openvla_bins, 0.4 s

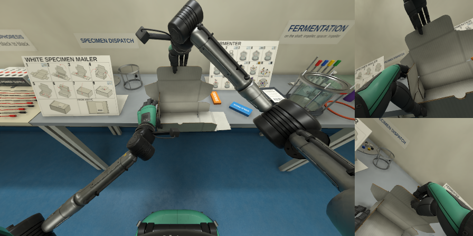R -9 -187 481, 0 56 83, -12 -82 55, 0, tips 16 54 120, 21 67 125, 4 66 124, -13 65 121, -27 66 109. L -87 -14 537, 14 3 99, 24 97 -6, 96, tips 15 10 123, 21 -105 124, 4 -107 125, -13 -107 122, -28 -103 103. Base. Head 0 40. Camera 1297, 0 -68 -73

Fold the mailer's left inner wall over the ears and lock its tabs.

128 128 128 128 128 128 0 128 128 128 128 128 128 128 128 128 128 128 128 128 128 128 138 126 134 108 116 162 254 128 128 128 128 134 130 128 128 128 128 128 128 128 128 128 128 128 128 128 128
